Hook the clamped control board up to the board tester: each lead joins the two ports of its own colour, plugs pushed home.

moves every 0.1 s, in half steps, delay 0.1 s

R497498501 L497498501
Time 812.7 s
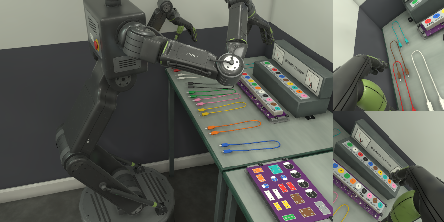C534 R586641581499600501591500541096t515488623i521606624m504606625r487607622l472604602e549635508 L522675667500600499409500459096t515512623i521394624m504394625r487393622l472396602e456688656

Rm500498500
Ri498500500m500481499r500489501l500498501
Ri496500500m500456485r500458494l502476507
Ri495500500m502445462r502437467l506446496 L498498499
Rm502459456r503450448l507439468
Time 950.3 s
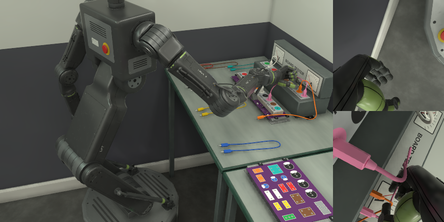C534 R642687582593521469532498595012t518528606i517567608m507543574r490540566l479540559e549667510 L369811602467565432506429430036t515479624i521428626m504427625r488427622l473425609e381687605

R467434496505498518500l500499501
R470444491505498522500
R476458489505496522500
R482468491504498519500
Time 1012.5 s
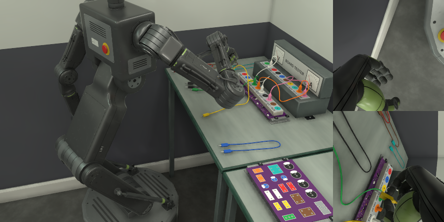C534 R577686609562577486507513599001t518535606i519557608m506545563r490543556l478542551e554665521 L369811602467565432506429430036t515479624i521428626m504427625r488427622l473425609e381687605

R557500541501512465500t501508497i502492496
R557500541501512465500t501509496i502491495
R556502543502512463500t501510495i502490494
R556504543501512465500
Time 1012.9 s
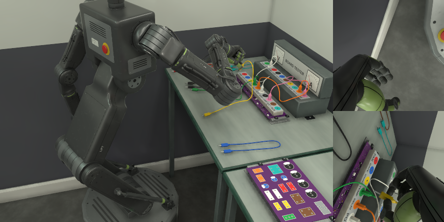C534 R589686617576562480518509598001t518535606i519557608m506545563r490543556l478542551e553667529 L369811602467565432506429430036t515479624i521428626m504427625r488427622l473425609e381687605

R555506540501510465500
R549520531500508469500
R537540521500506478500
R526548512500504486500
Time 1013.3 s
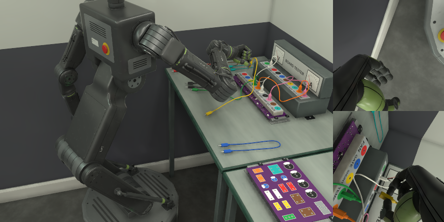C534 R602688625588540473528502596001t518535606i519557608m506545563r490543556l478542551e550671540 L369811602467565431506429430036t515479624i521428626m504427625r488427622l473425609e381687605

R517544504501502491500
R509528501502502494500t501508496i501491495
R503512499t501505498i501494497m500500499r499501499
Rt501504498i501495497
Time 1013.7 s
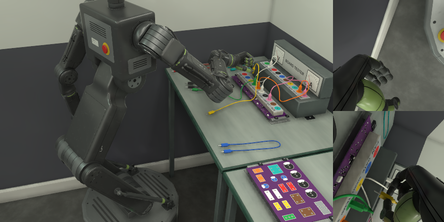C534 R605696627590534471530500595001t518535606i519557608m506545563r490543556l478542551e548673542 L369811602467565431506429430036t515479624i521428626m504427625r488427622l473425609e381687605

hold
Rt500504498i500495497
Rm500500501
hold
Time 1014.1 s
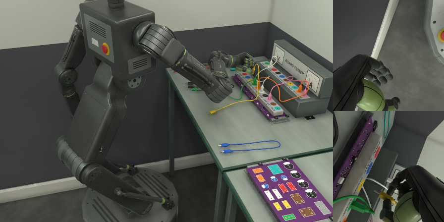C534 R605696626590534471530500595001t519535606i519557608m506545562r489543555l478542551e548673542 L369811602467565431506429430036t515479624i521428626m504427625r488427622l473425609e381687605

R501498498
hold
R501500498
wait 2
Rt500505497i501494497r500500501
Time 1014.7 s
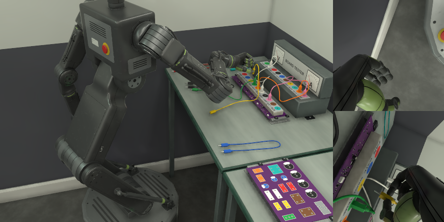C534 R605696626590534471530500595001t518535606i518557608m506545563r489543555l478542551e548673541 L369811602467565431506429430036t515479624i521428626m504427625r488427622l473425609e381687605

R498504499498500496500t501508496i502492496
R497508501494500494500t501509496i502491495
R496510502494500494500
R496510502495500492500r500500499
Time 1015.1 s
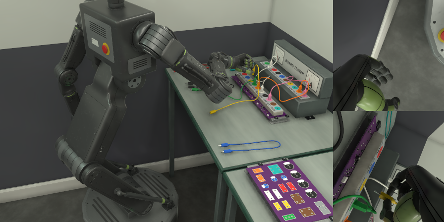C534 R605697626590531471530501595001t519535606i519557608m506545563r490543556l478542551e547674542 L369811602467565431506429430036t515479624i521428626m504427625r488427622l473425609e381687605

R497512501495500492500
R497512501495500492500
R499510502494500494500
R499510502494500494500
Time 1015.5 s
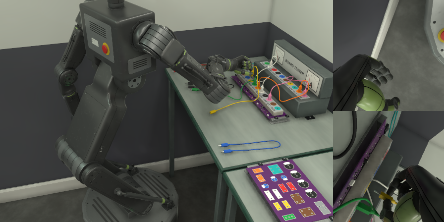C534 R604699627592525470531503595001t519535606i519557608m506545563r490543556l478542551e546674543 L369811602467565431506429430036t515479624i521428626m504427625r488427622l473425609e381687605

R499510502e501498506
R500510500
R501506498
R500508500
